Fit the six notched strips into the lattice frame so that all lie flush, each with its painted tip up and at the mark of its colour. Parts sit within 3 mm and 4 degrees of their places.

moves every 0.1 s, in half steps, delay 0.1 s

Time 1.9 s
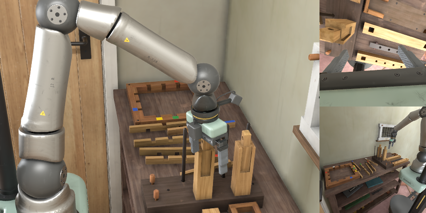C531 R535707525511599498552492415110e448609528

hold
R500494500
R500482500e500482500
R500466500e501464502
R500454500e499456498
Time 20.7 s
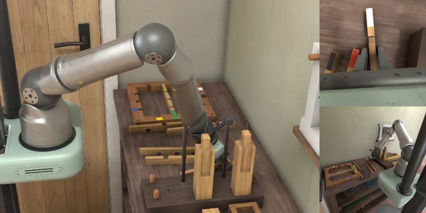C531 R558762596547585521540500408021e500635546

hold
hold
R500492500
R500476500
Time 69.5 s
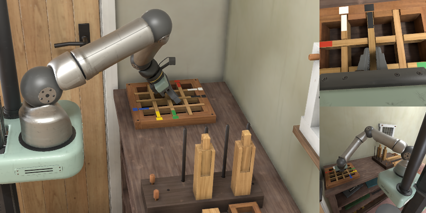C531 R522760695561579510517500401012e500654622

hold
hold
R500500500
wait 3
R500500500500500500513
hold
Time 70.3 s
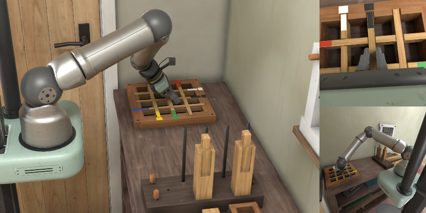C531 R522760695561579510517500401025e500654622

hold
hold
R500486500
R500468500
R497440497
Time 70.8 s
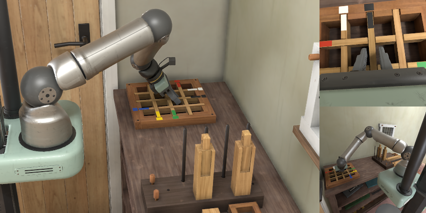C531 R522758695561579510517500401025e499652622

R494418490e493440470
R481416474e492434460
R469428461500500500540
R472454464500500500540
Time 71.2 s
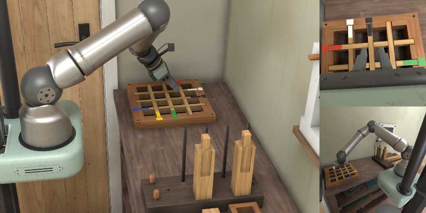C531 R519741691561579510517500401025e497637614

R481480474500500500540
R491496487500500500540
R495498497500500500533
hold
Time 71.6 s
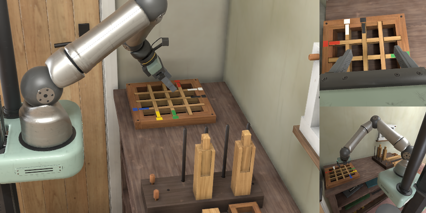C531 R515736686561578511517500401110e496633611

hold
hold
hold
hold
